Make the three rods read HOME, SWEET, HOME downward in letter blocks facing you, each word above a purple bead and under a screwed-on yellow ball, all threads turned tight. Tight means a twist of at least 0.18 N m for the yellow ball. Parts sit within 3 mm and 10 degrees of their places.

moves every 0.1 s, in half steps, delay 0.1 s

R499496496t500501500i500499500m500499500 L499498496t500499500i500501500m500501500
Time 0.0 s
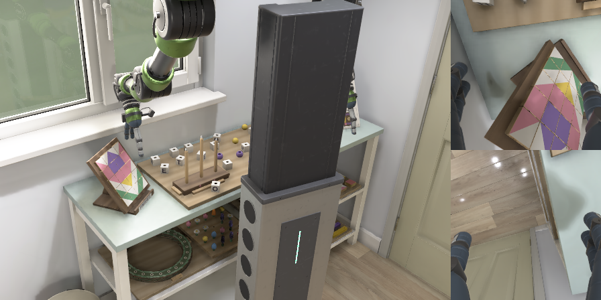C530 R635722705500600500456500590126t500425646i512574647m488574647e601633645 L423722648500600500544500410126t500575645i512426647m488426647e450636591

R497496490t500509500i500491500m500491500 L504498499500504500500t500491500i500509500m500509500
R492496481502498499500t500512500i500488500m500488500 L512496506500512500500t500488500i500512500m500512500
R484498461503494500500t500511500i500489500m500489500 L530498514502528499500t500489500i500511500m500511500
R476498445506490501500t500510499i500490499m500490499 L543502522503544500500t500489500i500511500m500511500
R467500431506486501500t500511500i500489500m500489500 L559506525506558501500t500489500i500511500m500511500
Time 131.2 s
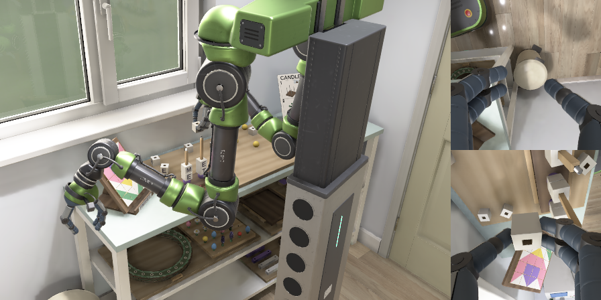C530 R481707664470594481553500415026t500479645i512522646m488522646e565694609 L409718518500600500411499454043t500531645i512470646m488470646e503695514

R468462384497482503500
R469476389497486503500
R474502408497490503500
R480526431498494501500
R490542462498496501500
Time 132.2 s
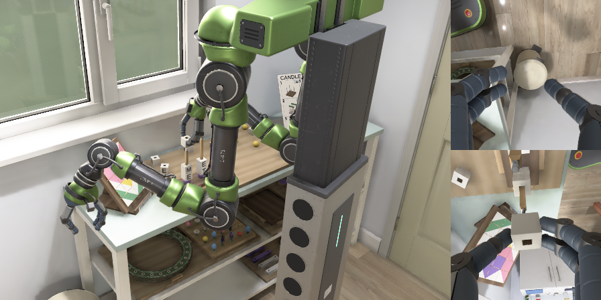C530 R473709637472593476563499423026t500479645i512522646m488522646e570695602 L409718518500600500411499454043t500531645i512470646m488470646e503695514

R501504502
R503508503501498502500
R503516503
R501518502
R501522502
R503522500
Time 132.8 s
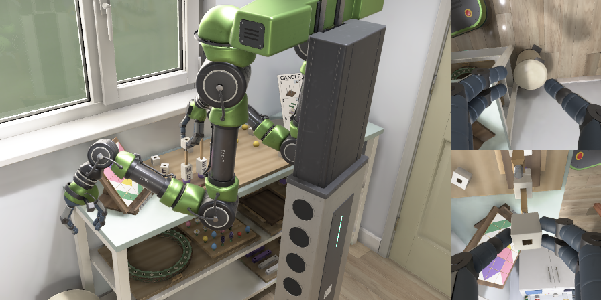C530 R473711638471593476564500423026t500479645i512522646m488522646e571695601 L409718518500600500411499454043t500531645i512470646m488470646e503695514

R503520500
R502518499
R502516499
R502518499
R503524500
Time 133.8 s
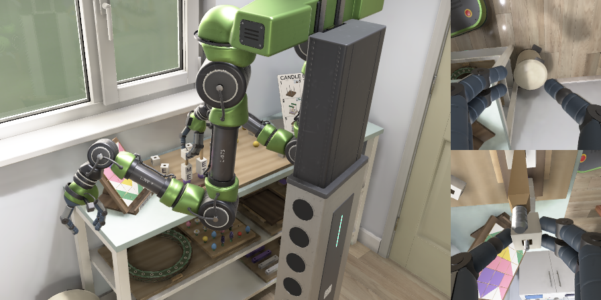C530 R473724638471593476564500423026t500479645i512522646m488522646e574695599 L409718518500600500411500454043t500531645i512470646m488470646e503695514

R502526499
R502518499i500489496m500488496
R503510500
hold
Rt500513496i500489497
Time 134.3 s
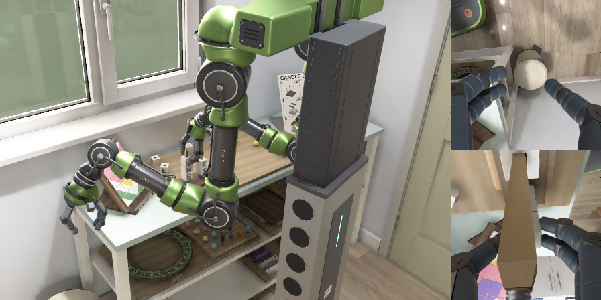C530 R473730638471593476564500423026t500479645i512522646m488522646e576695599 L409718518500600500411499454043t500531645i512470646m488470646e503695514

Rt500514496m500488496
Ri500488497
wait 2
Rt500507498i500494498m500494498
R502498499500502500500t500500499i500500499m500499500
Rt500499500i500502500m500502500
R502494499497502500500t500497500i500503500m500503500
R502482499498500501500t500497500i500504500m500504500
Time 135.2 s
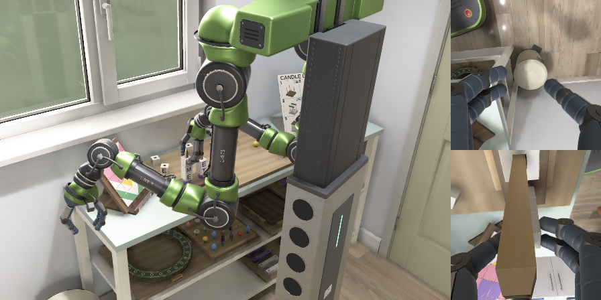C530 R473730638471593476563500423029t500477645i512523646m488523646e576695599 L409718518500600500411499454043t500531645i512470646m488470646e503695514

R502464499500498500500t500493500i500506500m500506500
R503436500
R500410503
R492404512500504497500
R482416522499512493500t500499500
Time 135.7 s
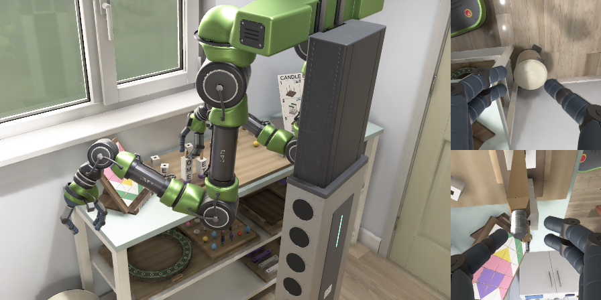C530 R473721638471593476564500423042t500470645i512529646m488529646e573695600 L409718518500600500411499454043t500531645i512470646m488470646e503695514

R466450541501520486500
R454482555502528480500
R445512565504534479500
R440526569504538479500
R443540567506538479500
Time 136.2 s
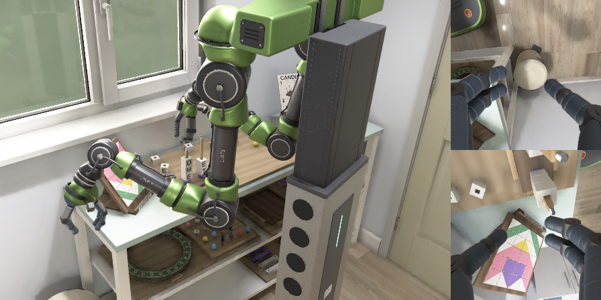C530 R466711647477595481551495414043t500469645i512530646m488530646e557694608 L409718518500600500411499454043t500531645i512470646m488470646e503695514

R448550560506538479500
R455564549509538480500
R462578539509540480500
R468590531510540481500
R472596526512540483500
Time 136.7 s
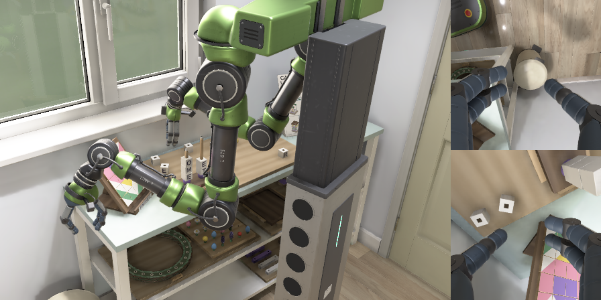C530 R454723659489599490523493403043t500469645i512530646m488530646e541688614 L409718518500600500411499454043t500531645i512470646m488470646e504695514

R476598522510536484500
R480594519510532487500
R486576514508524491500
R492556509506514495500
R498530504
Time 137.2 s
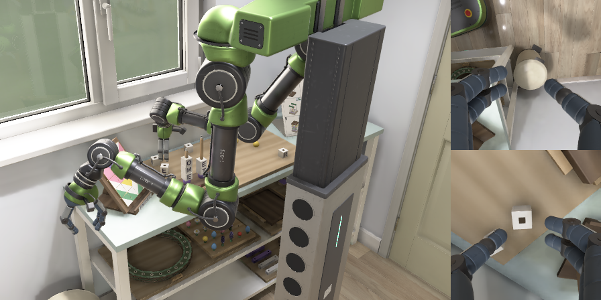C530 R449744664499600498497498400043t500469645i512530646m488530646e530682617 L409718518500600500411499454043t500531645i512470646m488470646e504695514

hold
hold
R503498500500502500500
hold
hold
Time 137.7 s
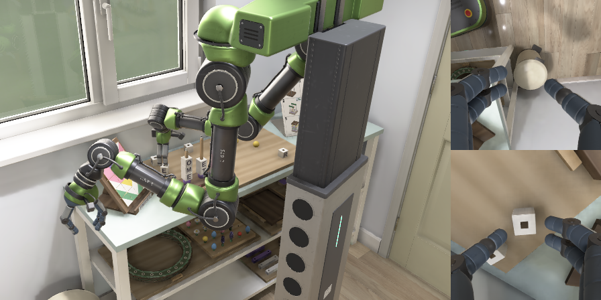C530 R448748665500600500494500400044t500469645i512530646m488530646e528681617 L409718518500600500411499454043t500531645i512470646m488470646e504695514

R503508500
R503516500
R503526500
R501528502
R503528500
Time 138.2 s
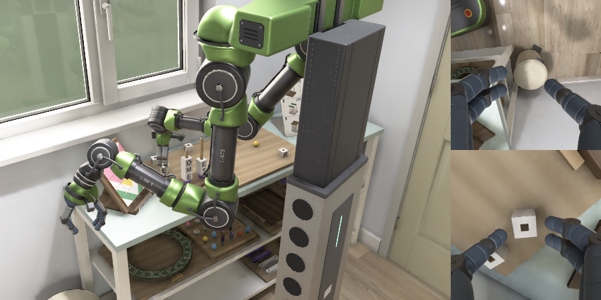C530 R448750665500600500493500400044t500469645i512530646m488530646e527681617 L409718518500600500411500454043t500531645i512470646m488470646e504695514

R502524499
R502518499
R502510499
R503504500
hold
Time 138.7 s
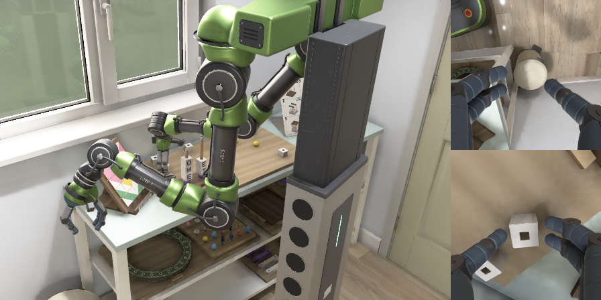C530 R448755665500600500493500400044t500469645i512530646m488530646e526680618 L409718518500600500411500454043t500531645i512470646m488470646e504695514

R503500500
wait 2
Rt500504500i500497500m500496500
R502500499i500496500
R502502499t500504500m500496500
Rt500504500i500496500m500496500
R503500500t500504500i500496500m500496500
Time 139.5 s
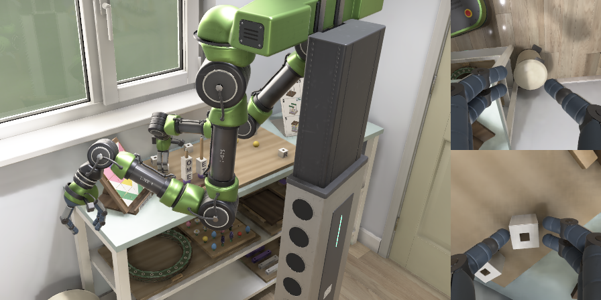C530 R448756665500600500493500400037t500473645i512527646m488526646e526680618 L409718518500600500411500454043t500531645i512470646m488470646e504695514

R503496500t500504500m500496500
R503494500i500496500m500497500
R503490500t500507498i500495499m500495499
R503480500t500518493i500487496m500486496
R506466501500498500500t500526488i500481493m500480492
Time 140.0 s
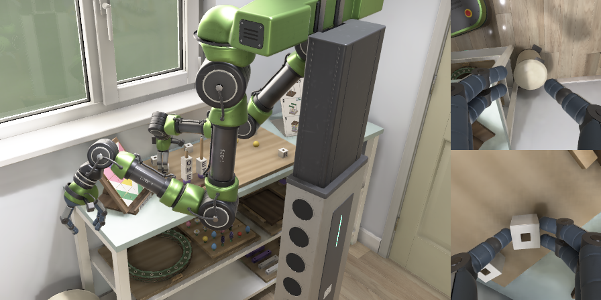C530 R448756665500600500493500400029t500477645i512523646m488523646e526680618 L409718518500600500411500454043t500531645i512470646m488470646e504695514

R513440500500492500500t500522490i500483494m500482493
R526416500500486500500t500520492m500481493
R537394501500480500500t500519493m500482494
R547384501500474500500
R552382501500470500500
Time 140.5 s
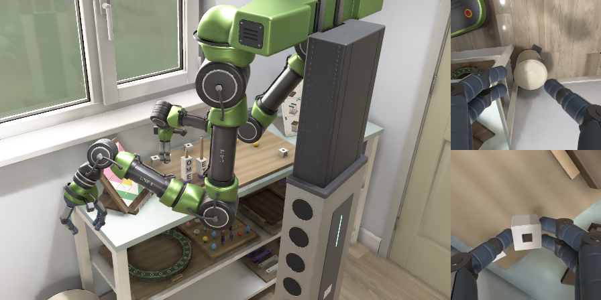C530 R451742665500600500500500400025t500480644i512522646m488522646e532684616 L409718518500600500411500454043t500531645i512470646m488470646e504695514

R555382501500468500500
R558384499500468500500t500518493i500484495m500483494
R562388491499466498500
R569398475499462498500t500518494
R575410459499458498500
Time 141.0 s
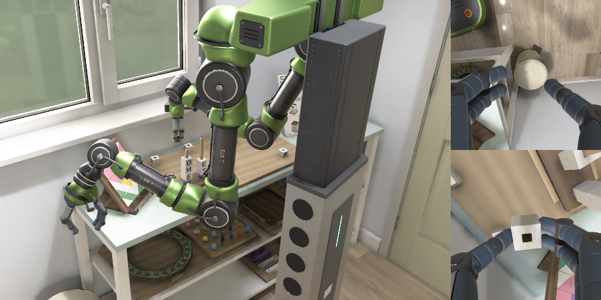C530 R463717665500600500523500403026t500479644i512522646m488522646e542689614 L409718518500600500411500454043t500531645i512470646m488470646e503695514

R581426444499456498500
R582440433499458498500
R579456433499460498500t500517494i500486496m500484495
R569472439499466498500t500516494m500485495
R550488457497474500500t500515495
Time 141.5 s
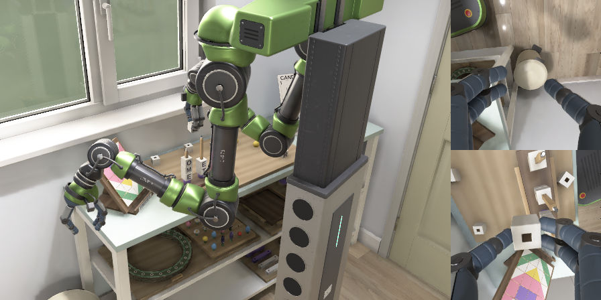C530 R479701654500600500552500415026t500479644i512522646m488522646e554693609 L409718518500600500411500454043t500531645i512470646m488470646e503695514

R531500472497484500500i500487496m500486495
R516504487t500514495
Rm500486496
hold
R502500499500500500500
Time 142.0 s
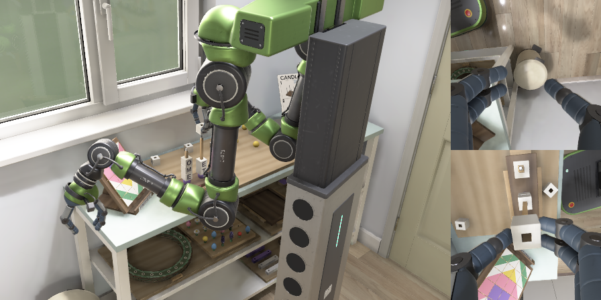C530 R486700648501600499562499422026t500479644i512522646m488522646e561694605 L409718518500600500411499454043t500531645i512470646m488470646e503695514

hold
hold
R503504500
R503510500501500502500t500513496i500488497m500487496
R503516500
R503520500
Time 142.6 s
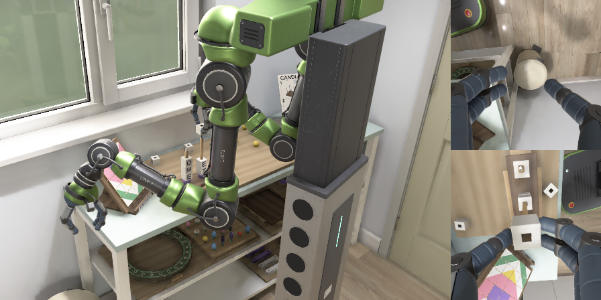C530 R486701648501600499562499422026t500479644i512522646m488522646e562694605 L409718518500600500411499454043t500531645i512470646m488470646e503695514

R503520500
R503522500t500512496i500489496m500488496
R502520499
R502518499501500502500t500511497i500490497m500489497
R502516499
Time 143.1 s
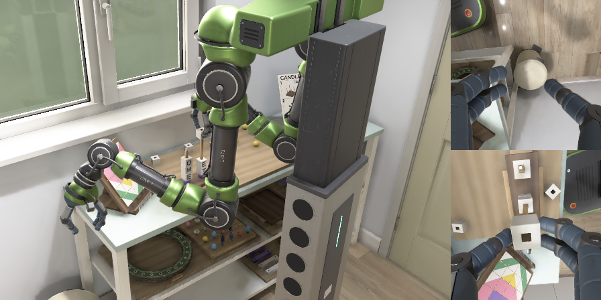C530 R486706648500600499562499422026t500479645i512522646m488522646e564695604 L409718518500600500411499454043t500531645i512470646m488470646e503695514

R503518500i500490497
R503524500t500512496
R503534500
R502546499
R502558499t500511497i500491497m500490497
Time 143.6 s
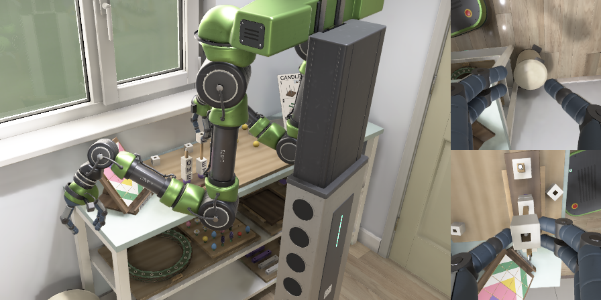C530 R486711648500600500562500422026t500478645i512522646m488522646e567695603 L409718518500600500411499454043t500531645i512470646m488470646e503695514

R502568499
R503572500
R503560500
R503546500t500510497
R502530499
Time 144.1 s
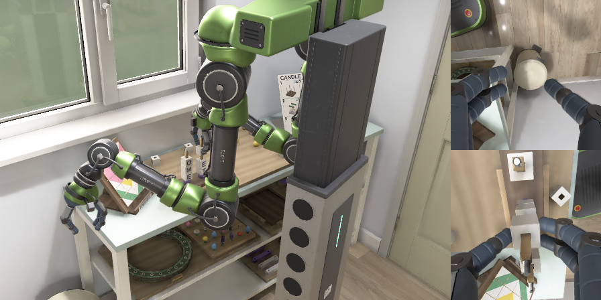C530 R486725648500600500562500422027t500478645i512522646m488522646e572695600 L409718518500600500411499454043t500531645i512470646m488470646e503695514

R502520499i500492498
R502512499
hold
hold
hold
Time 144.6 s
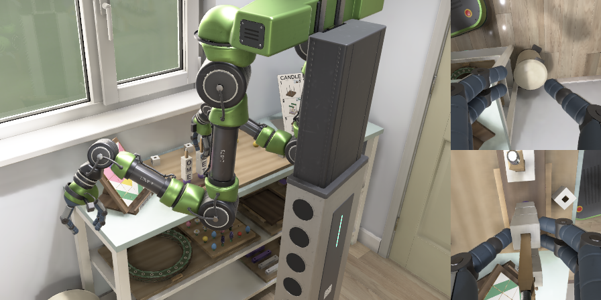C530 R486729648500600500562500422027t500478645i512522646m488522646e574695600 L409718518500600500411499454043t500531645i512470646m488470646e503695514

Rt500505499i500496499m500495499
R503500500500502500500t500501500i500499500m500499500
Rt500498500i500502500m500502500
R502496499t500497500i500503500m500503500
R502482499t500496500i500504500m500504500
R502460499500498500500t500494500i500506500m500506500
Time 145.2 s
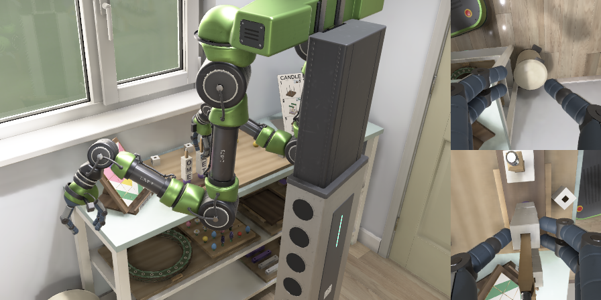C530 R486729648500600500562500421031t500476645i512523646m488523647e574695600 L409718518500600500411499454043t500531645i512470646m488470646e503695514

R506426495
R512398490500500500500t500496500m500504500
R520378481500502500500
R530376473500506500500
R536400465500518500500
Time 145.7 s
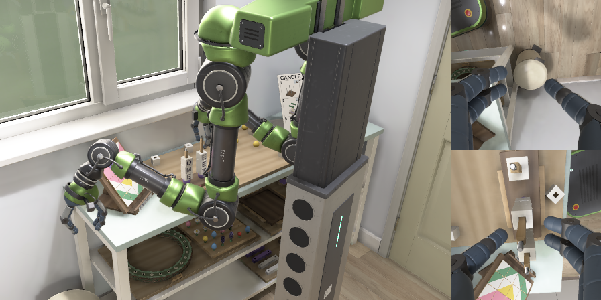C530 R488714647500600500562500421043t500469645i512529646m488529647e570695601 L409718518500600500411499454043t500531645i512470646m488470646e503695514

R541438462500532500500
R541502462499556498500
R539556463499572498500
R536602468499584498500
R533622474502584499500
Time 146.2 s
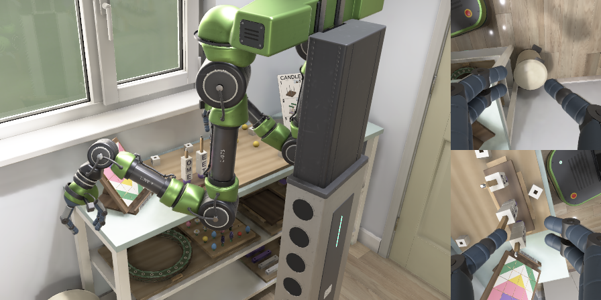C530 R496704639499600500537500407043t500469645i512529646m488530647e571695600 L409718518500600500411500454043t500531645i512470646m488470646e503695514

R526634479502570499500
R519636485500552500500
R512636490500530500500
R507628497
R503604497
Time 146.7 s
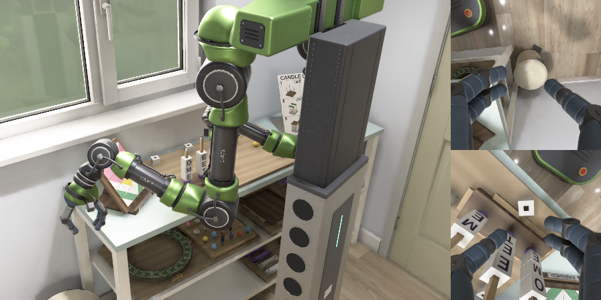C530 R501732635500600500490500401043t500469645i512529646m488530647e581695598 L409718518500600500411499454043t500531645i512470646m488470646e503695514

R502574499
R502540499
hold
hold
hold
